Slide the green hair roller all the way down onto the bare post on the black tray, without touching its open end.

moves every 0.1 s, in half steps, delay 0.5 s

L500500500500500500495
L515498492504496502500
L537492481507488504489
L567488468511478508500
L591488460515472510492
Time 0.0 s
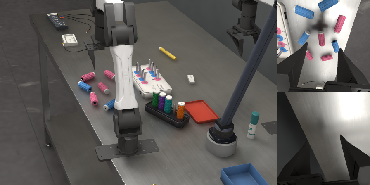C531 R620701670500600500404500471075 L478701626500600500404500471075

L606492454517468511500
L610496452518466512495
L609504449518466512500
L606510445518464514500
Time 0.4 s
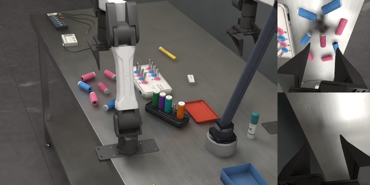C531 R620701670500600500404500471075 L485700623498600504407499464062

L598518448518466514500
L588526454517468511500
L572528463515474510500
L554528475511480508500
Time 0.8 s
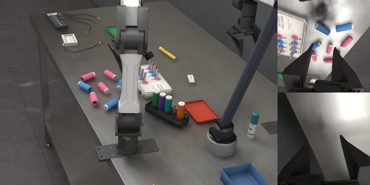C531 R620701670500600500404500471075 L505699615489598514416498445049

L534522487506488506500
L515512492504494502500
hold
hold
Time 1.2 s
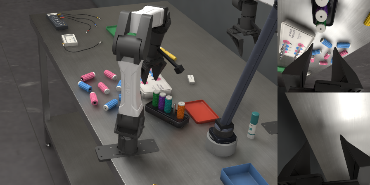C531 R620701670500600500404500471075 L522703606478595521429499429049

L499500502
L497504505501496498500
L494512506501494498496
L495532504501494498500
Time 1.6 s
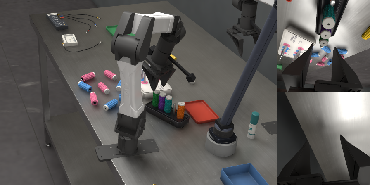C531 R620701670500600500404500471075 L526706604475594523433500426049

L499548502501496498492
L501546503
L501536503
L501520503
L502510501500500500500
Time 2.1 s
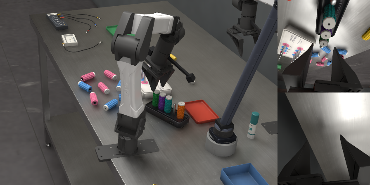C531 R620701670500600500404500471075 L526707604475594522435501424045

hold
L500500500500500500482
hold
hold
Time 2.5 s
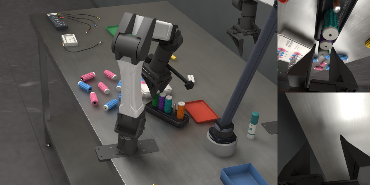C531 R620701670500600500404500471075 L526715605475594522436501423037

hold
hold
L500500500500500500494
hold
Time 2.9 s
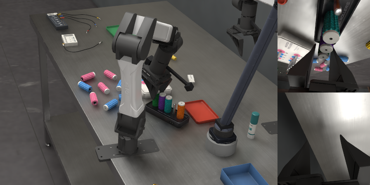C531 R620701670500600500404500471075 L526716605475594523436501424026

hold
L500492500
L500480500
L498460499
L498444499
L500434500
L503432499
L510442494
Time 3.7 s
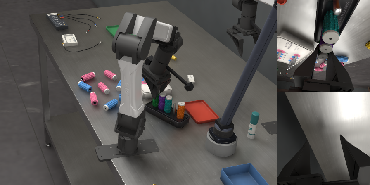C531 R620701670500600500404500471075 L526715605475594522436501424024

L519456485
L537474470
L553488456
L563496445
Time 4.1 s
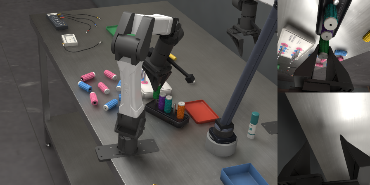C531 R620701670500600500404500471075 L526705605475594522435501424024

L563500445
L545504458
L525506475
L509504487
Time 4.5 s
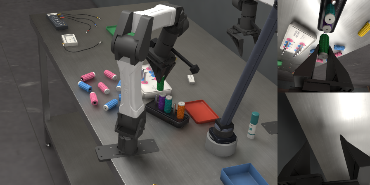C531 R620701670500600500404500471075 L531697601475594522435501424024

hold
hold
hold
L497518501
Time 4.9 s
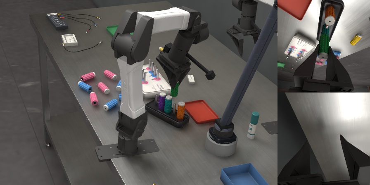C531 R620701670500600500404500471075 L541697592475594522436501424024

L496532500
L496534500
L496528500
L497526501
L497526501
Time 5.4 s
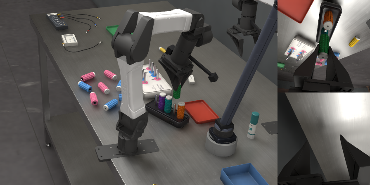C531 R620701670500600500404500471075 L542698591475594522435501424024

hold
L498508499
hold
hold
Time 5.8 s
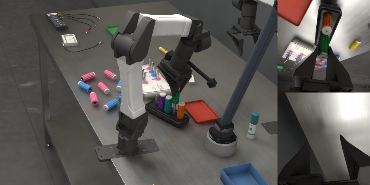C531 R620701670500600500404500471075 L541704591475594522436501423024

L497512501
L496528503
L496538503
L497540501
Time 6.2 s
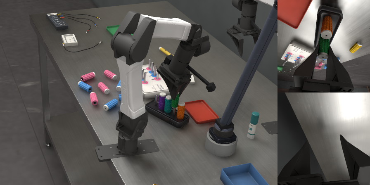C531 R620701670500600500404500471075 L541707591475594522436501423024

L497534501
L496526498
hold
hold
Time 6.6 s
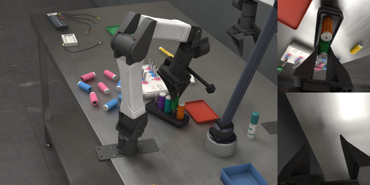C531 R620701670500600500404500471075 L541710591476594522436501423024

L496506500501500503525
hold
hold
hold
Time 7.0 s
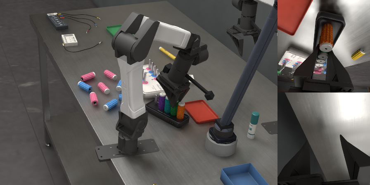C531 R620701670500600500404500471075 L541716591476594522436502423024

L499498502
L499478502
L497454501
L489428492
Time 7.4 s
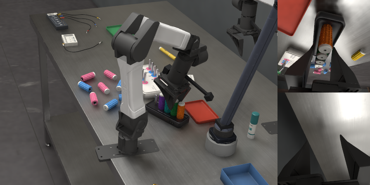C531 R620701670500600500404500471075 L541716591475594523436502424049

L478416482
L469430470
L465458463
L476482473
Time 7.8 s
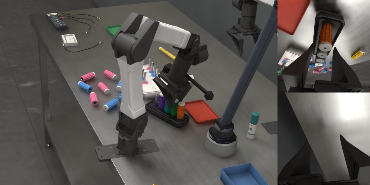C531 R620701670500600500404500471075 L541712591475594523436501424049

hold
hold
hold
L497500501
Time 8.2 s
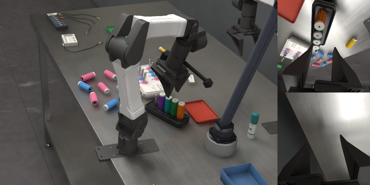C531 R620701670500600500404500471075 L536700586475594523435501424049

hold
hold
hold
hold
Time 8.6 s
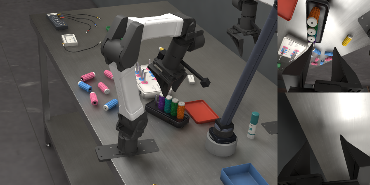C531 R620701670500600500404500471075 L535699584475594523435501424049

hold
hold
hold
hold
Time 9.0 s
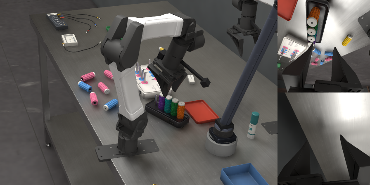C531 R620701670500600500404500471075 L535699584475594523435501424049

hold
hold
hold
hold
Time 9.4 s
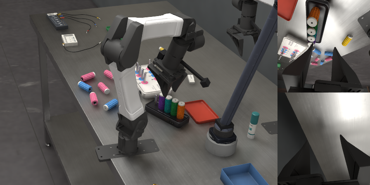C531 R620701670500600500404500471075 L535699584475594523435501424049

done
